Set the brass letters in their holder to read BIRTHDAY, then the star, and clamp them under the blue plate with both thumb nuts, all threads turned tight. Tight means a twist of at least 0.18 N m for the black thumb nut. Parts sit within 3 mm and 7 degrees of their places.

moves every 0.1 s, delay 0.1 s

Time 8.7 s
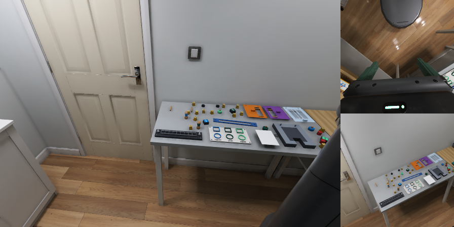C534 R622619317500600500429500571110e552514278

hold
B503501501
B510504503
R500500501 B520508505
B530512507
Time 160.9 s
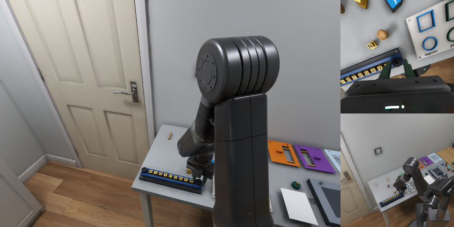C534 R532667358500600500589500454033e527526317

R500499499501486500500
R501499499
hold
hold
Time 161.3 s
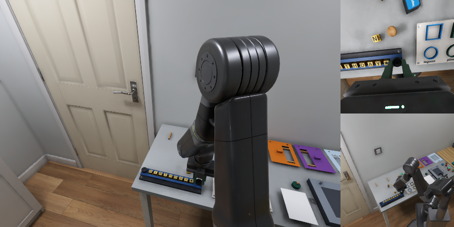C534 R532667358500600501596500473024e527525317

hold
R500500500500509500500
R500500500500526500500
R500500500500542501500
R501500499500553501500
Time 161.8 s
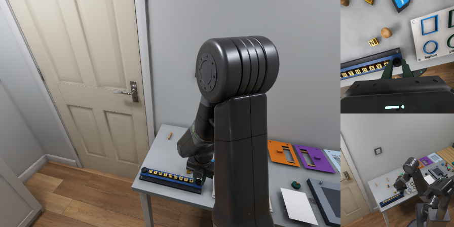C534 R532667358500600500586500449024e527526317

R501500499500559500500
R501500499500560500500
R501500499500560500500
R501500499500561500500
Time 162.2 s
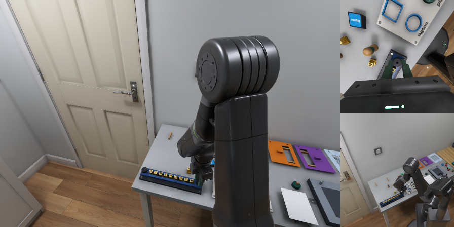C534 R532667358500600500518500402024e527526317

R501500499500561500500
R501500498500561500500
R501500498500560500500
R501499498499560500500
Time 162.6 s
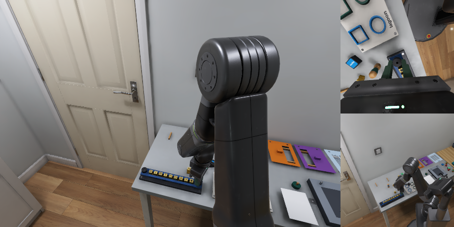C534 R532667358500600501434500424024e527526317

R501499498499561500500
R501499498500561500500
R500499498500560500500
R500499498500560500500
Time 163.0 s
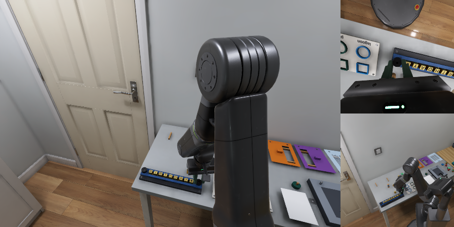C534 R532667359500600501400500504024e527526317

R500499498500561501500
R500499498500561501500
R500499498500561501500
R500499498500560501500
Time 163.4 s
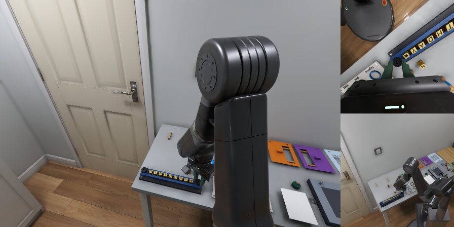C534 R532667358500600501432500573024e527526317

R499499498500560501500
R499499498500561500500
R499499499500561500500
R499499499500560501500
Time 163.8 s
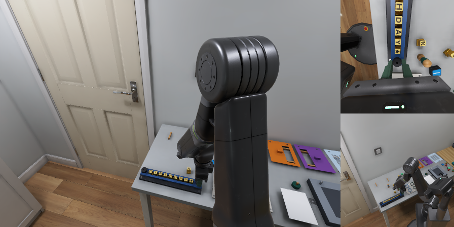C534 R532667358501600500525499597024e527526317

R499499499500555501500
R500499499500546501500
R500499499500531500500
R500499499500514500500
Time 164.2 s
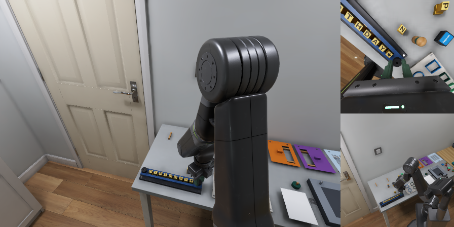C534 R532667358500600500581500559024e527526317

hold
hold
R500499499500500500510
R500499499500500500509
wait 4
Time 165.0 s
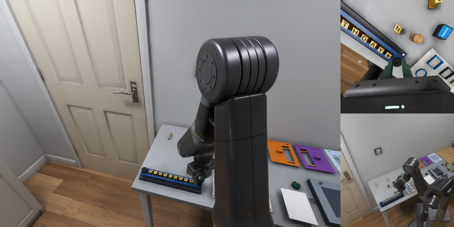C534 R532667358500600500587500548024e527526317

hold
hold
R500500500500497500500
R500500499500483500500
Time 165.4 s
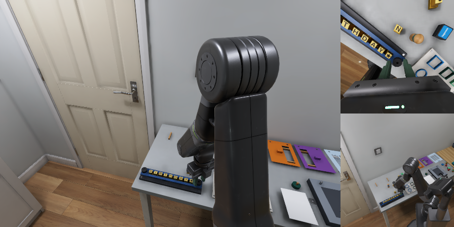C534 R532667358500600500587500549033e527526317

R501500499500466500500
R501500499500452501500
R501500499500444501500
R500500499500440500500
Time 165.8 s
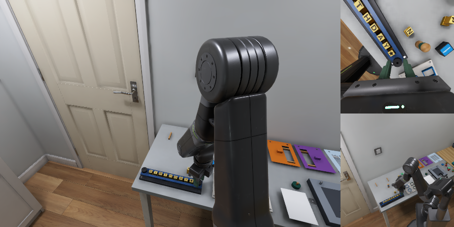C534 R532667358500600500558500582033e527526317

R500499499500439500500
R500499500500439500500
R501499500500440500500
R501500499500440500500
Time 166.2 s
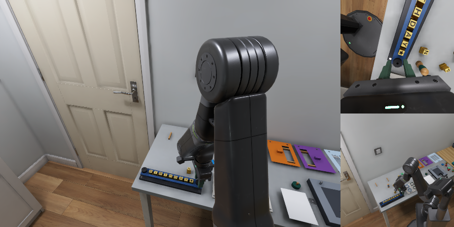C534 R532667358500600500473500596033e527526317

R501500499500440500500
R500500499500439500500
R500499499500439500500
R500499499500440500500
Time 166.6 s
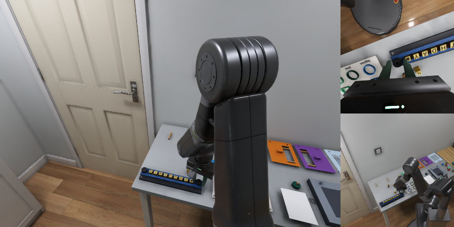C534 R532667358500600500408500540033e527526317

R501499499500440500500
R501500499500439500500
R501500500500439500500
R501500500500440500500
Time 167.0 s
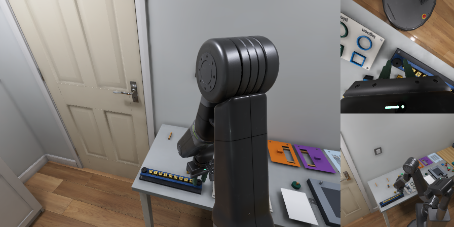C534 R532667358500600500412500453033e527526317

R500499499500440500500
R500499499500439500500
R500499499500439500500
R501500499500440500500
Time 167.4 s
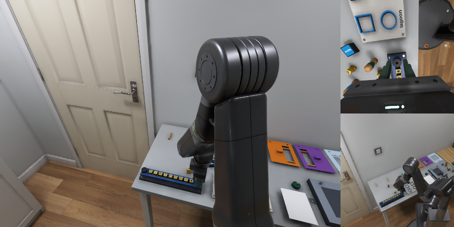C534 R532667358500600500481500402033e527526317

R501500499500440500500
R501500499500439500500
R500499499500441500500
R500499499500450500500
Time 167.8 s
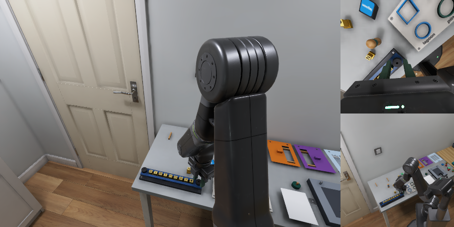C534 R532667358500600500556500417033e527526317

R501499499500461500467
R501500500500477500500
hold
hold
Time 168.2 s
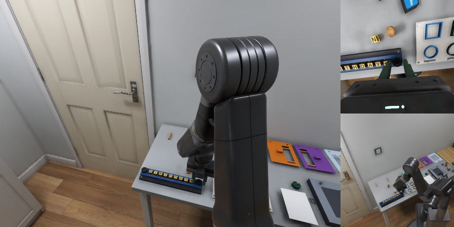C534 R532667358500600500595500470033e527526317

hold
hold
R500499499501503501500
R500499499501518501500
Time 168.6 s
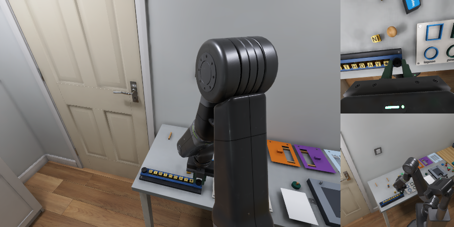C534 R532667358500600500596500473024e527526318

R500499499500534500500
R500499499500548500500
R500499499500556500500
R500499499500560500500
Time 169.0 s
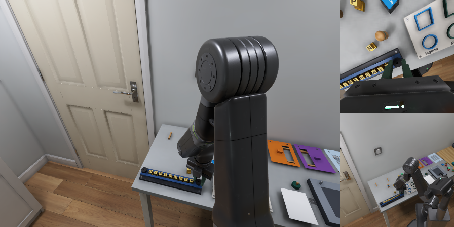C534 R532667358500600500581500442024e527526317

R500499499500561500500
R500499499500561500500
R500499499500560500500
R500499499500560500500
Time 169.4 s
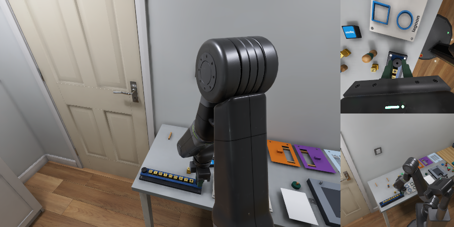C534 R532667358500600500495500400024e527526317

R500499499500561500500
R500499499500561500500
R500499499501560500500
R500499499501560500500
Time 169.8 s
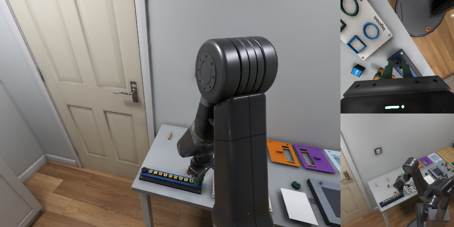C534 R532667358500600500426500432024e527526318

R500499499500561500500
R500499499500561501500
R500499499500561501500
R500499499500560500500
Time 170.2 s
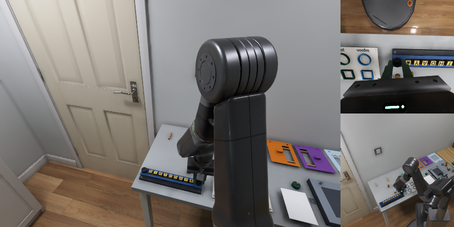C534 R532667358500600500401500515024e527526318

R500499499500560500500
R500499499500561500500
R500499499501561500500
R500499499501561500500
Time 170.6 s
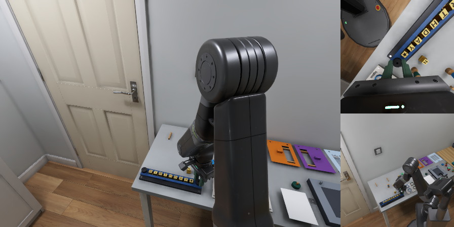C534 R532668358500600500449500586024e527526318

R500499499500560500500
R500499499500560501500
R500499499500559500500
R500498499500551500500
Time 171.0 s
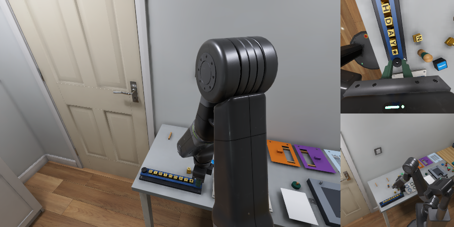C534 R532668358500600500545500589024e527526318

R500498499500539500500
R500498499501523500500
hold
hold
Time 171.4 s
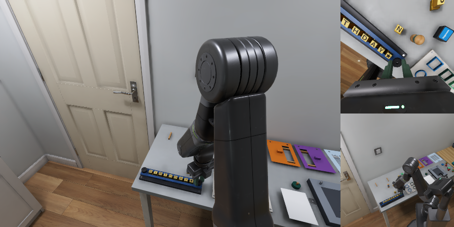C534 R532668358500600500587500549024e527526317

hold
R500498499500500500510
R500498499500500500509
hold
hold
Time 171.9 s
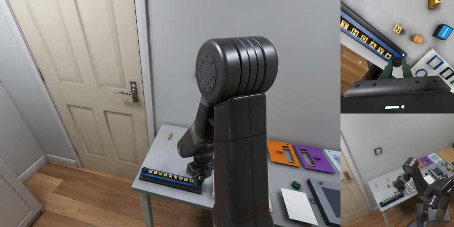C534 R532668358500600500588500548025e527526317

R501500499500490500500
R501501499500474500500
R501500499500458500500
R500500499500447500500
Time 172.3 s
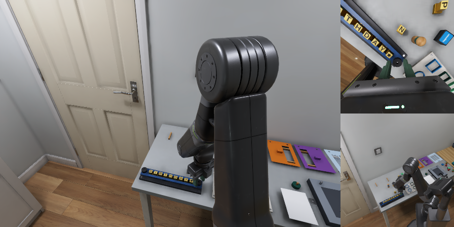C534 R532667358500600500582500557033e527526317

R500500499500442500500
R500500499500440500500
R501499499500439500500
R501499499500439500500
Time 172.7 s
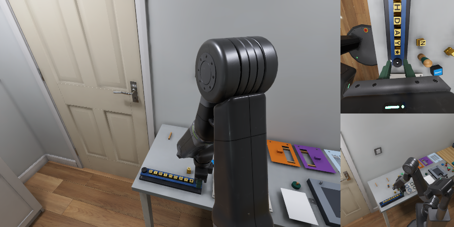C534 R532668358500600500518499598033e527526317

R501500499500440500500
R500500500500440500500
R500500500500439500500
R500499499500439500500
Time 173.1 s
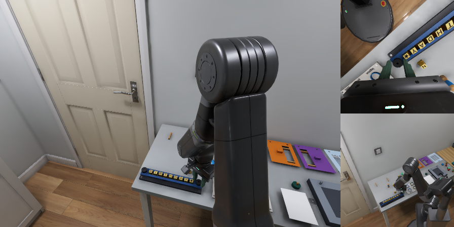C534 R532668358500600501426500568033e527526317

R501499499500440500500
R501499499500440500500
R501500499500439500500
R500500499500439500500
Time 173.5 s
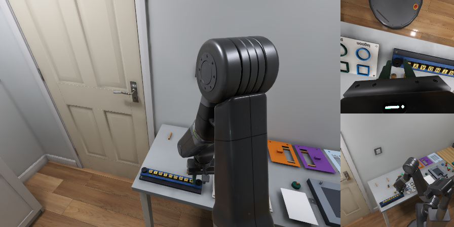C534 R532667358500600500401500485033e527526317

R500499499500440500500
R501499499500440500500
R501499499500439500500
R501500500500439500500
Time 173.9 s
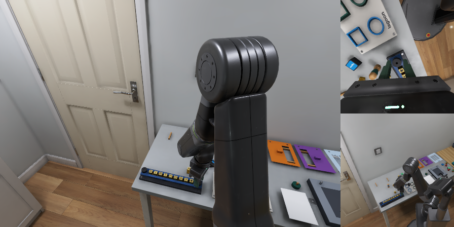C534 R532667358500600500450500414033e527526317

R500500500501440500500
R500500499501440500500
R501499499500439500500
R501499499500439500500
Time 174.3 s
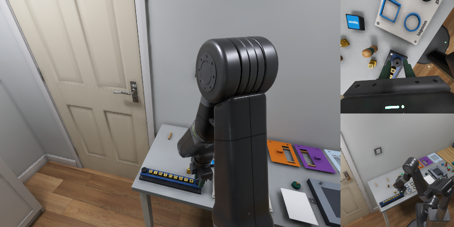C534 R532668358500600500536500407033e527526318

R500500499500445500500
R500500499500455500500
R501499499500469500467
R501499499501486500500
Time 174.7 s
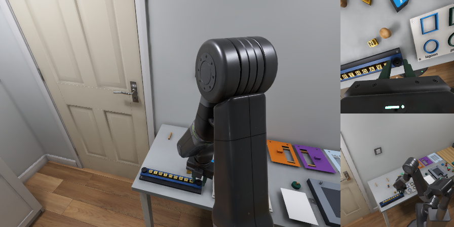C534 R532668358500600500592500461033e527526318

hold
R500500500500500500500
hold
hold
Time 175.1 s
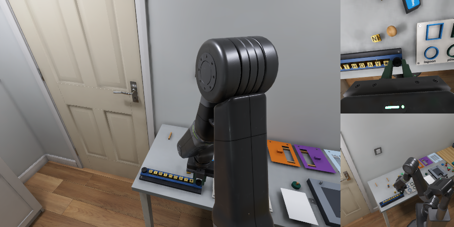C534 R532667358500600500596500472024e527526318

R500500500500509500500
R500500500500526500500
R501500500500542500500
R501500500500553500500
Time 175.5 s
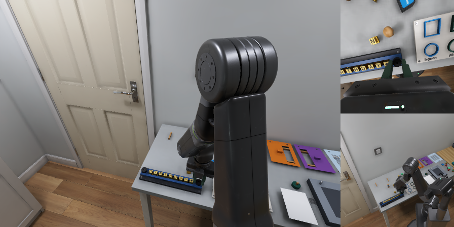C534 R532667358500600500590500457024e527526318

R501500500501559500500
R501499499501561500500
R501499499500561500500
R501499499500561500500
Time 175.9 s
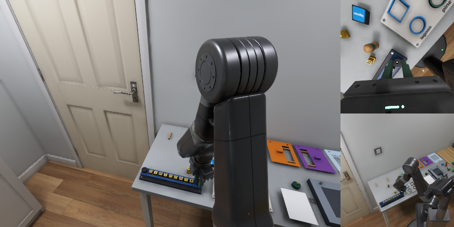C534 R532667358500600500529500404024e527526317

R501499499500561500500
R501499498500561500500
R501499498500560500500
R501499498500560500500
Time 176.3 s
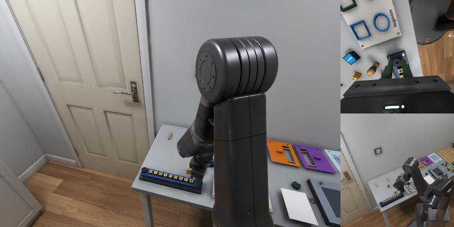C534 R532668358500600500443500418024e527526317

R501499498500561500500
R501499498500561500500
R501499498500561500500
R500499498500560500500
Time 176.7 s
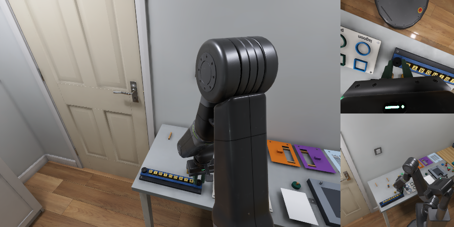C534 R532668359500600501400500492024e527526317

R500499498500560501500
R500499498500561501500
R500499498500561501500
R499499498500560500500
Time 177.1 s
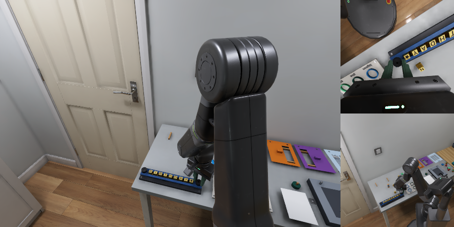C534 R532668359500600501432500573024e527526318

R499499498500560500500
R499499498500561501500
R499499498500561501500
R499499499500561501500
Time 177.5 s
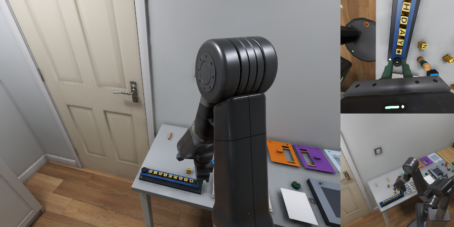C534 R532668358500600500514500599024e527526318

R499499499500555500500
R499499499500546500500
R499499499500531500500
R500499499501514501500
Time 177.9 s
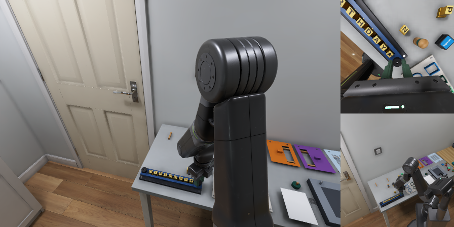C534 R532668358500600500581500559024e527526318

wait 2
R500499500500500500500
hold
R500499500500500500510
R500499500500500500509
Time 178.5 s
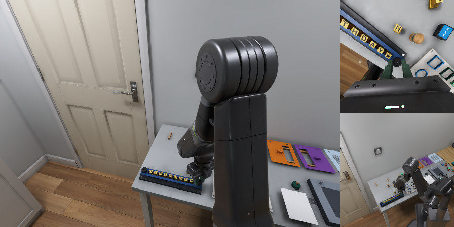C534 R532668358500600500587500549024e527526318

hold
hold
R500499499
hold
R500499499500491500500
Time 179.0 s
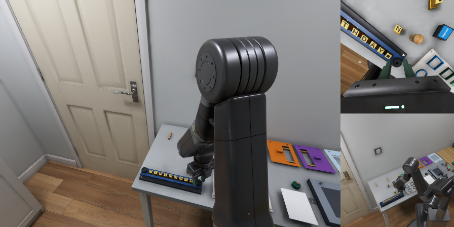C534 R532668358500600500587500549033e527526318

R500499499500476500500
R501499499500461500500
R501500499500450500500
R501500499500445500500
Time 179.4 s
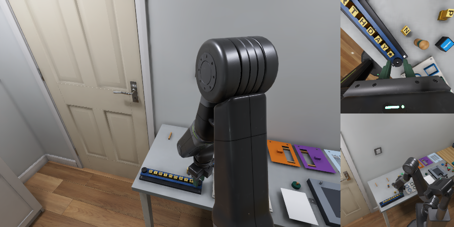C534 R532667358500600500567500574033e527526317

R500499499500443500500
R500499499500442500500
R501499499500443500500
R501500500500443500500
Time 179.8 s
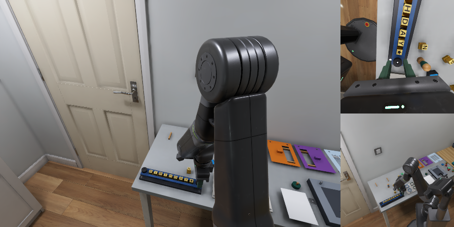C534 R532667358500600500491500600033e527526317

R501500500500443500500
R500500499500443500500
R500499499500443500500
R501499499500443500500
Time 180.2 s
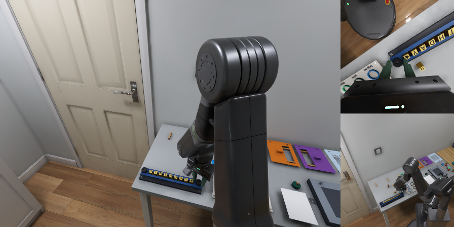C534 R532667358500600501420500559033e527526317

R501499499500443500500
R500500499500443500500
R500500499500443500500
R501500500500443500500
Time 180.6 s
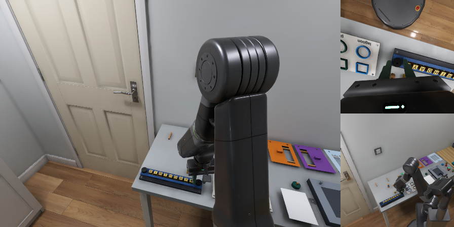C534 R532667358500600501402500479033e527526317

R501499500500443500500
R500500499500448500500
R500500499500456500500
R501500499500470500467
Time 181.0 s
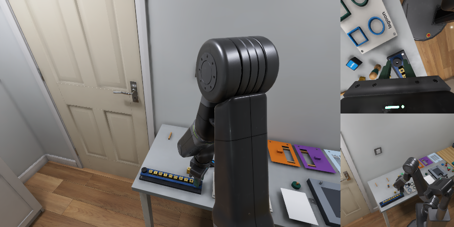C534 R532667358500600500441500419033e527526317

R501500499500487500500
hold
hold
hold
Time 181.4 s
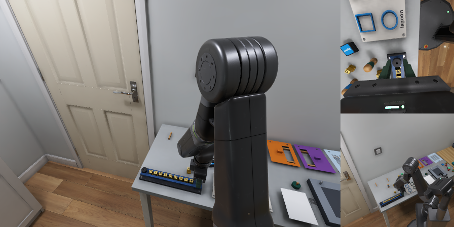C534 R532668358500600500472500404029e527526318

R500499499500500500500
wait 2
R500499499500517500500
R500499499500536500500
R500499499500550500500
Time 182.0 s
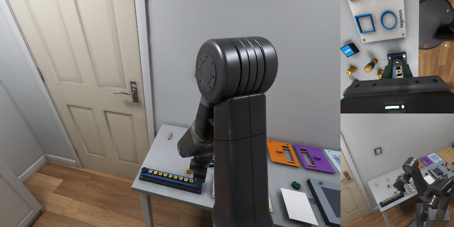C534 R532668358500600500464500407024e527526318

R500499499500557500500
R500499499500560500500
R500499499500561500500
R500499499500561500500
